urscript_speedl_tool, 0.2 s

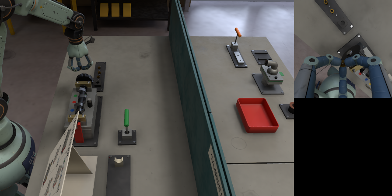R -285 811 1063, 0 100 1, 36 1 -93, 10, tips 0 -13 132, 11 6 132, -11 6 132. Base. Camera 977, 2 68 73, 100 -3 0

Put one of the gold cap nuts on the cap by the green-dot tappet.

speedl(in_tool([-0.102, 0.162, 0.007, -0.01, 0.00, -0.26]), a=5)
rq_move(255)
set_thumb([0.000, 0.000, 0.000])
set_index([0.000, 0.000, 0.000])
set_middle([0.000, 0.000, 0.000])
set_base([0.000, 0.000, 0.00])
